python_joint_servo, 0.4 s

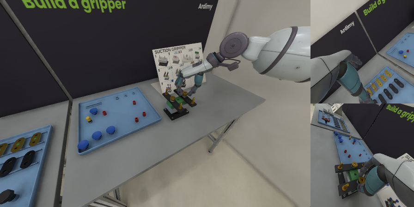R joints 144 77 -107 119 110 -54 -21, 622 -287 129, 2 4 -100, 53 85 5, 22, tips 21 37 153, 33 81 155, 9 78 155. L joints 45 81 37 116 88 -104 21, 506 547 357, 0 0 -100, -100 0 0, 119, tips 21 14 152, 30 -130 154, 6 -130 154. Torso joints 365. Base. Head -15 42. Camera 238 -21 442, 72 -19 -67, -26 -97 0
right.servo_j([2.507, 1.345, -1.861, 2.077, 1.912, -0.942, -0.367])
right.gripper.move(0.022)
right.move_thumb(0.021, 0.037, 0.153)
right.move_index(0.033, 0.081, 0.155)
right.move_middle(0.009, 0.078, 0.155)
left.servo_j([0.779, 1.421, 0.640, 2.017, 1.535, -1.817, 0.365])
left.gripper.move(0.119)
left.move_thumb(0.021, 0.014, 0.152)
left.move_index(0.030, -0.130, 0.154)
left.move_middle(0.006, -0.130, 0.154)
torso.move(0.365)
base.move(0.000, 0.000, 0.000)
head.move(-0.260, 0.728)

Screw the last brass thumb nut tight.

right.servo_j([2.593, 1.375, -1.923, 2.254, 1.386, -0.967, 0.499])
right.gripper.move(0.004)
right.move_thumb(0.023, 0.054, 0.148)
right.move_index(0.032, 0.070, 0.152)
right.move_middle(0.008, 0.070, 0.151)
left.servo_j([0.780, 1.425, 0.640, 2.015, 1.538, -1.815, 0.365])
torso.move(0.364)
head.move(-0.258, 0.727)
